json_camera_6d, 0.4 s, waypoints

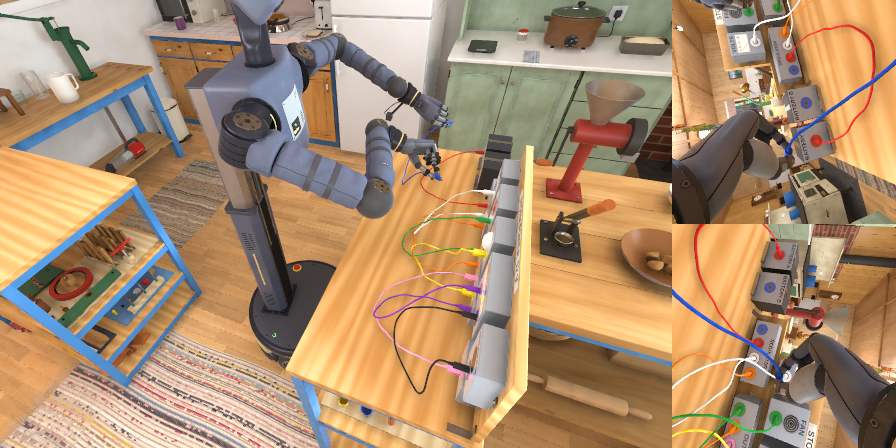R 305 -155 1058, 50 86 -11, 83 -44 34, 2, tips 14 34 124, 16 57 126, 7 45 64, -10 43 56, -22 42 51. L 405 -376 1273, 83 21 51, -26 -65 71, 1, tips 15 -36 124, 16 -59 126, 6 -45 64, -10 -43 56, -22 -42 51. Base. Camera 1691, -7 -71 -70
{"right": {"position": [0.305, -0.155, 1.058], "rotation": [-0.239, 0.261, 0.935, 0.832, -0.442, 0.336], "gripper": 0.002, "thumb": [0.014, 0.034, 0.124], "index": [0.016, 0.057, 0.126], "middle": [0.007, 0.045, 0.064], "ring": [-0.010, 0.043, 0.056], "little": [-0.022, 0.042, 0.051]}, "left": {"position": [0.405, -0.376, 1.273], "rotation": [-0.483, 0.726, 0.489, -0.265, -0.654, 0.709], "gripper": 0.001, "thumb": [0.015, -0.036, 0.124], "index": [0.016, -0.059, 0.126], "middle": [0.006, -0.045, 0.064], "ring": [-0.010, -0.043, 0.056], "little": [-0.022, -0.042, 0.051]}, "base": [0.000, 0.000, 0.000]}

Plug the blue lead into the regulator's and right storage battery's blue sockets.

{"right": {"position": [0.305, -0.155, 1.058], "rotation": [-0.237, 0.257, 0.937, 0.836, -0.437, 0.331], "gripper": 0.000, "thumb": [0.016, 0.043, 0.122], "index": [0.017, 0.049, 0.123], "middle": [0.007, 0.045, 0.064], "ring": [-0.010, 0.043, 0.056], "little": [-0.021, 0.042, 0.051]}, "left": {"position": [0.405, -0.375, 1.273], "rotation": [-0.482, 0.731, 0.483, -0.278, -0.650, 0.707], "gripper": 0.000, "thumb": [0.016, -0.043, 0.122], "index": [0.017, -0.051, 0.124], "middle": [0.006, -0.045, 0.064], "ring": [-0.010, -0.043, 0.056], "little": [-0.021, -0.042, 0.051]}, "base": [0.001, 0.000, 0.000]}
